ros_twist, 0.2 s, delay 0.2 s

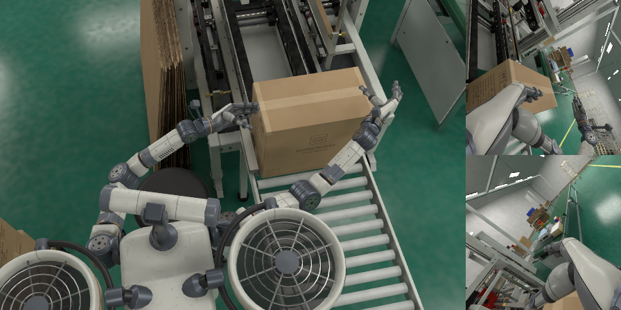R 441 -771 1123, 100 -5 -6, -5 -100 -1, 96, tips 15 -12 123, 21 106 124, 4 106 125, -13 107 122, -28 104 102. L 418 -331 1100, -38 -92 5, -88 38 29, 96, tips 15 12 123, 21 -106 124, 4 -106 125, -13 -107 122, -28 -104 102. Camera -412 -123 2335, 49 -8 -87, -18 -98 -1

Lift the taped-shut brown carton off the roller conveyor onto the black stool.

right_twist: {linear: {x: 0.001, y: 0.001, z: -0.100}, angular: {x: 0.00, y: 0.00, z: 0.00}}
right_gripper: {position: 0.096}
right_thumb: {thumb_x: 0.000, thumb_y: 0.000, thumb_z: 0.000}
right_index: {index_x: 0.000, index_y: 0.000, index_z: 0.000}
right_middle: {middle_x: 0.000, middle_y: 0.000, middle_z: 0.000}
right_ring: {ring_x: 0.000, ring_y: 0.000, ring_z: 0.000}
right_little: {little_x: 0.000, little_y: 0.000, little_z: 0.000}
left_twist: {linear: {x: 0.001, y: 0.000, z: -0.100}, angular: {x: 0.00, y: 0.00, z: 0.00}}
left_gripper: {position: 0.096}
left_thumb: {thumb_x: 0.000, thumb_y: 0.000, thumb_z: 0.000}
left_index: {index_x: 0.000, index_y: 0.000, index_z: 0.000}
left_middle: {middle_x: 0.000, middle_y: 0.000, middle_z: 0.000}
left_ring: {ring_x: 0.000, ring_y: 0.000, ring_z: 0.000}
left_little: {little_x: 0.000, little_y: 0.000, little_z: 0.000}
